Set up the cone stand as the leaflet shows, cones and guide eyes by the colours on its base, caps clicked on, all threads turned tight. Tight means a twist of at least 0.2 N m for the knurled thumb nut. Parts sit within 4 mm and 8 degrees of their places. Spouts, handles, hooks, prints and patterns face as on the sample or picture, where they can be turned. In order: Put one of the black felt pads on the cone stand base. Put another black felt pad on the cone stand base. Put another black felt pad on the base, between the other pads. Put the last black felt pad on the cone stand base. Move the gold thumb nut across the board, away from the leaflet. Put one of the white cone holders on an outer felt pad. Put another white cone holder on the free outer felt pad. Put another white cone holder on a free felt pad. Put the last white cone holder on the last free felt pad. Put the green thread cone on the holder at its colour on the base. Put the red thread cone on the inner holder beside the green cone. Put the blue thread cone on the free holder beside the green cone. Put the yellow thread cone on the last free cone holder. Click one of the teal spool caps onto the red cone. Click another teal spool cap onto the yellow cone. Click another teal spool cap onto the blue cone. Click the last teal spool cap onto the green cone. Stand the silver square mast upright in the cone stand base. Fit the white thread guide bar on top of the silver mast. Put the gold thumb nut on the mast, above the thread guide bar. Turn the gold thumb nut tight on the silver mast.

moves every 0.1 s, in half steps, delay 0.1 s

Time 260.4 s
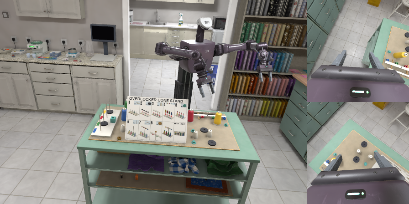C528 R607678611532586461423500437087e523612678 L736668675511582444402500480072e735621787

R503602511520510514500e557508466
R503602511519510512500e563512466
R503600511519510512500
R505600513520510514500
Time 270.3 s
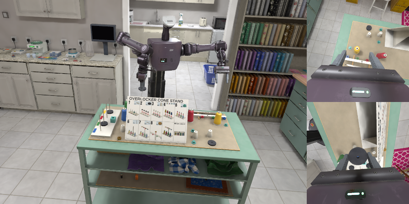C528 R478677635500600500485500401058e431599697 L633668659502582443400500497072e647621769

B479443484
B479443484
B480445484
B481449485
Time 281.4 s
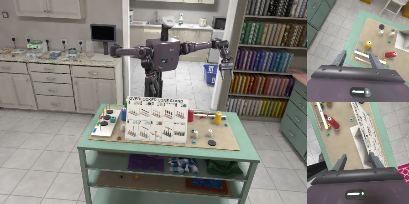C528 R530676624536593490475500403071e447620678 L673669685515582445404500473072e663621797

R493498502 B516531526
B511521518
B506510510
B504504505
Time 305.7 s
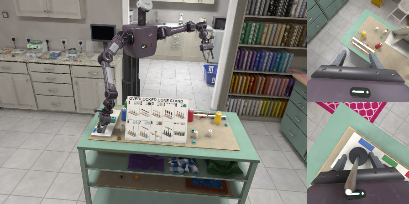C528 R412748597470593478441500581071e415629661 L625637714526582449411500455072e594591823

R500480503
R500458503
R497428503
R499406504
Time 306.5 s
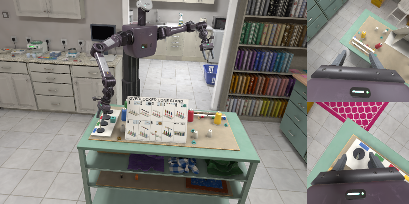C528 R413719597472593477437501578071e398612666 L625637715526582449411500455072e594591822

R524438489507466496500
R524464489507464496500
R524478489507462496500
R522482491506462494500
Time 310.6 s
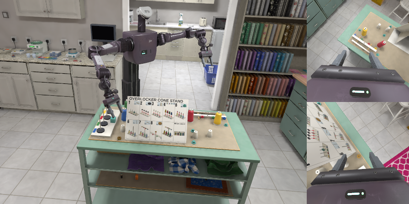C528 R449705579542586472444500417071e395624668 L625657714526582449411500455072e594609823

R500540503e507542496 L500540503e501540496
R500534503e507538496 L500534503e501536496
R499530504e506532497 L500530503e500530494
R500526503e504536496 L499528504e500534494
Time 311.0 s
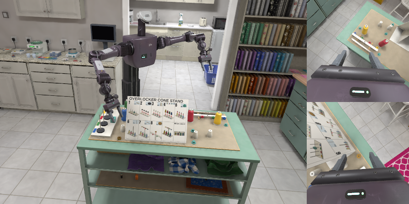C528 R449713579542586472444500417071e395632668 L625664714526582449411500455072e594617823

R500516503e503532497 L499518504e501530493
hold
hold
hold
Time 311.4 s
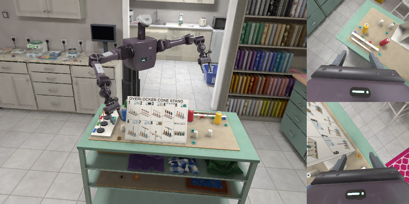C528 R449716579542586472444500417071e394636668 L625667714526582449411500455072e594621822

hold
hold
R500512503500500500473
R500528503
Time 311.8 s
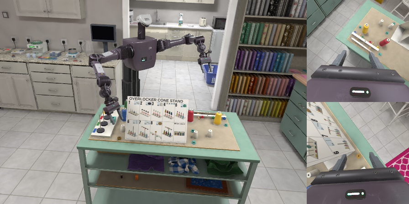C528 R449717579542586472444500417071e395636668 L625667714526582449411500455072e594621822

R500552503500498500500 L500500503
R501572501
R501584501
R500584503499500501500 L500500503
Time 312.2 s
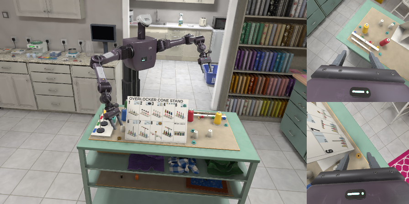C528 R450732579542587473445500417044e399640665 L625667714526582449411500455072e594621822

R499570504
R499550504
R499528501
R500512503
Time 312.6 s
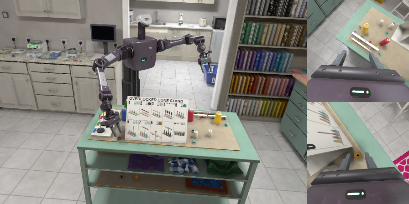C528 R449745579541587472445500417044e403645663 L625667714526582449411500455072e594621822

hold
hold
hold
R502502504
R503508503501502499500
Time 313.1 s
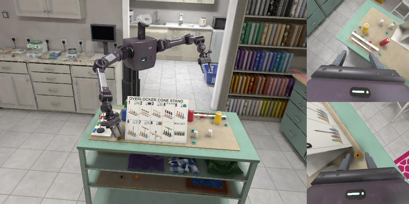C528 R449745579541587472445500417044e403645663 L625667714526582449411500455072e594621822

R503518503
R500522503500500500500
R500520503
R500514503
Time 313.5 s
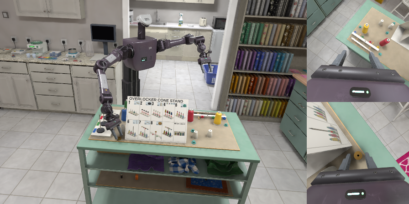C528 R450750579542587473444501417044e406647662 L625668714526582449411500455072e594621822

hold
hold
R500498503500500500476
hold
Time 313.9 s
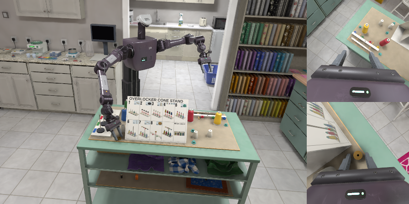C528 R450751579542587473444501417044e406648662 L625667714526582449411500455072e594621822

hold
hold
hold
hold
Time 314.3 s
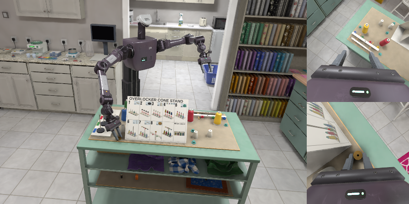C528 R450751579542587473444501417026e407648662 L625668714526582449411500455072e594621822

hold
hold
R500480503
R500458503
R499428501
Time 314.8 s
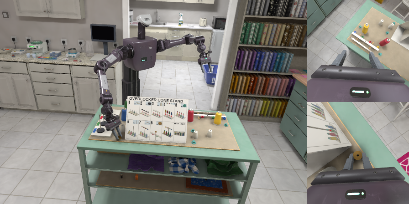C528 R450747579541587472444500417026e404646663 L625668714526582449411500455072e594621822

R500402503
R500388503
R503388506
R516390512500496500500
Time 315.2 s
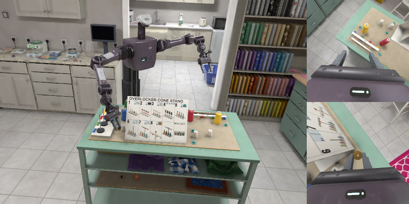C528 R450722580542587472444500417026e397638666 L625667714526582449411500455072e594621822

R530396523503492500500
R542400531503490500500
R549404536503486500500
R558412544503484500500
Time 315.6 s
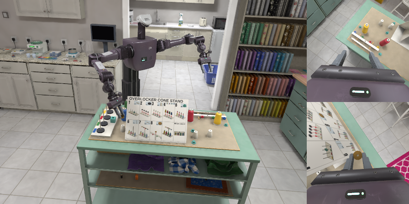C528 R458703585544587477451501413026e394634668 L625668714526582449411500455072e594621822

R564418552503482500500
R565422556503480500500
R567426558503480500500e520480488
R567434563503478500500e521480487
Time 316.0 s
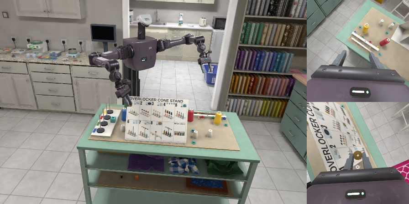C528 R474684598546587486465503406026e396631667 L625668714526582449411500455072e594621822

R568442570503476500500e521484487
R571464579503474500500e520486488
R573482586501474499500
R569494590501472499500
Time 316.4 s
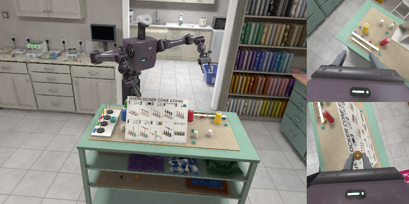C528 R489678616548588496484504401026e399628665 L625668714526582449411500455072e594621822

R563506593501470499500
R555528591501472499500
R546550585499476499500
R537568577499478499500
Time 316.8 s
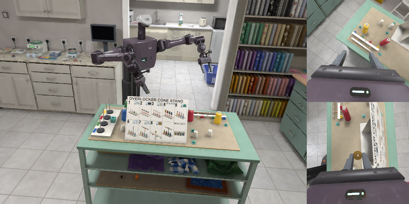C528 R501686635548587506505504400026e401630664 L625668715526582449411500455072e594621822

R530578570500480497500
R527584567500480497500
R524584567499480499500
R520584569499482499500e517514488
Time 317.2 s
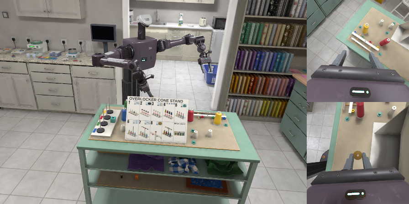C528 R507702648548587512518504402026e402634663 L625668715526582449411500455072e594621822

R517584569499482499500e521512487
R516582570499482499500
R513582570497482497500
R510582570497482497500
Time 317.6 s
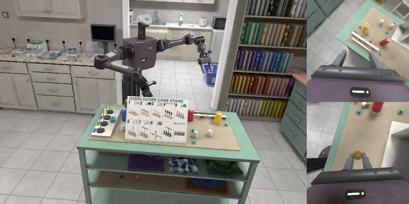C528 R511724665546587518534502406026e407638661 L625668715526582449411500455072e594621822

R507582568497482497500
R506576555499486499500
R502564538499490499500
R499540518
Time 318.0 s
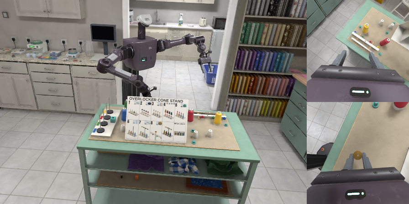C528 R512738675545587521542500409026e413644659 L625668715526582449411500455072e594621822

R497520506
hold
R499500501
hold
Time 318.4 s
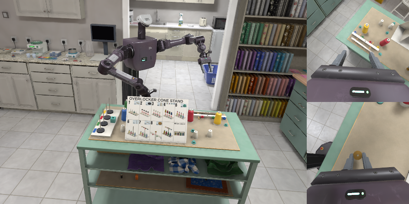C528 R512741676545587521543500410026e414645659 L625668715526582449411500455072e594621822

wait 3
R496498499
R496500499
hold
hold
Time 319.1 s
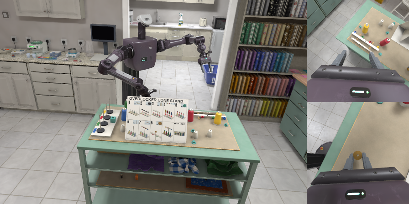C528 R512741676545587521543500410026e414645659 L625668715526582449411500455072e594621822

hold
R499504501e510496496
R499510501
R499520501
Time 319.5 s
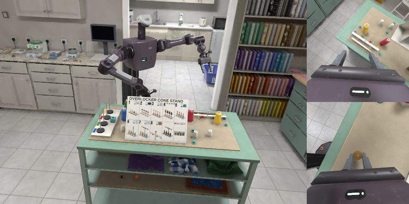C528 R512742676545587521543500410026e415645658 L625668715526582449411500455072e594621822

R499532501
R499534501
R497528500
R499520501
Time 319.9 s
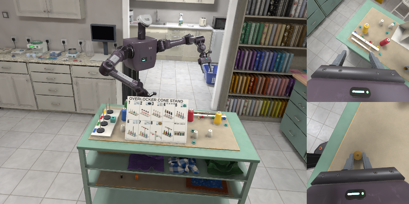C528 R512749676545587522543500410026e417648658 L625668715526582449411500455072e594621822

R499514501500500500518
R499508501
hold
hold
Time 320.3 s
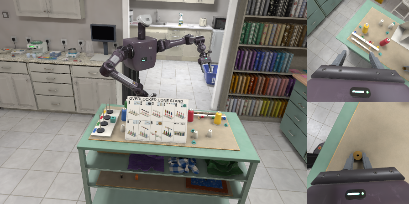C528 R512752676545587522543500410036e418649658 L625667715526582449411500455072e594621822

hold
hold
hold
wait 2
R497496500
